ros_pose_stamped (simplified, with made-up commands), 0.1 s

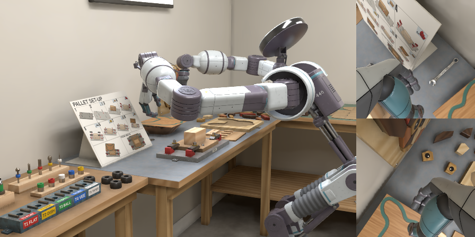R 814 -152 141, -1 77 -64, 0 -64 -77, 33, tips 21 32 153, 34 86 154, 9 86 154. L 727 233 174, -11 -70 -70, -11 -69 71, 36, tips 21 -30 153, 33 -86 154, 9 -86 154. Base. Camera -402 2287 555, 43 -88 -18, -90 -44 -1
right_pose: {position: {x: 0.8142, y: -0.1525, z: 0.1406}, orientation: {x: -0.907, y: 0.001, z: 0.003, w: 0.422}}
right_gripper: {position: 0.0335}
right_thumb: {thumb_x: 0.0214, thumb_y: 0.0318, thumb_z: 0.1527}
right_index: {index_x: 0.0338, index_y: 0.0857, index_z: 0.1542}
right_middle: {middle_x: 0.0092, middle_y: 0.0857, middle_z: 0.1541}
left_pose: {position: {x: 0.7274, y: 0.2328, z: 0.1737}, orientation: {x: 0.919, y: -0.072, z: -0.029, w: 0.386}}
left_gripper: {position: 0.0361}
left_thumb: {thumb_x: 0.0213, thumb_y: -0.0296, thumb_z: 0.1529}
left_index: {index_x: 0.0331, index_y: -0.0860, index_z: 0.1544}
left_middle: {middle_x: 0.0091, middle_y: -0.0863, middle_z: 0.1543}
base: {forward: 0.0000, left: 0.0000, turn_left: 0.000}

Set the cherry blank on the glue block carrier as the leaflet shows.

right_pose: {position: {x: 0.8142, y: -0.1526, z: 0.1409}, orientation: {x: -0.906, y: 0.000, z: 0.003, w: 0.422}}
right_gripper: {position: 0.0357}
right_thumb: {thumb_x: 0.0213, thumb_y: 0.0296, thumb_z: 0.1531}
right_index: {index_x: 0.0335, index_y: 0.0855, index_z: 0.1542}
right_middle: {middle_x: 0.0089, middle_y: 0.0856, middle_z: 0.1541}
left_pose: {position: {x: 0.7547, y: 0.1817, z: 0.1680}, orientation: {x: 0.909, y: -0.021, z: -0.007, w: 0.416}}
left_thumb: {thumb_x: 0.0217, thumb_y: -0.0300, thumb_z: 0.1530}
left_index: {index_x: 0.0333, index_y: -0.0867, index_z: 0.1545}
left_middle: {middle_x: 0.0091, middle_y: -0.0865, middle_z: 0.1543}
base: {forward: 0.0000, left: -0.0001, turn_left: 0.000}
